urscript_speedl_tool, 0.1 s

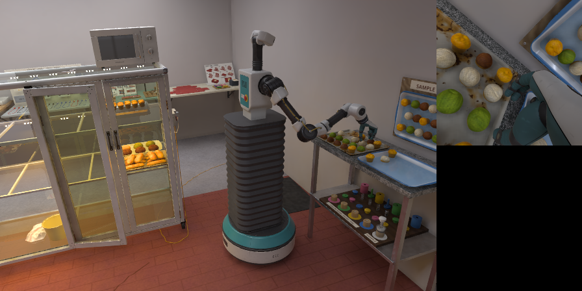R 869 716 1749, 1 100 -1, 94 0 33, 56, tips 15 11 125, 23 82 125, 7 82 125, -10 40 66, -22 39 59. Base. Camera 807, -2 38 93, 100 5 0

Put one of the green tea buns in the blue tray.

speedl(in_tool([0.240, 0.025, -0.002, 0.01, 0.00, -0.72]), a=5)
rq_move(106)
set_thumb([0.000, 0.000, 0.000])
set_index([0.000, 0.000, 0.000])
set_middle([0.000, 0.000, 0.000])
set_ring([0.000, 0.000, 0.000])
set_little([0.000, 0.000, 0.000])
set_base([0.000, 0.000, 0.00])
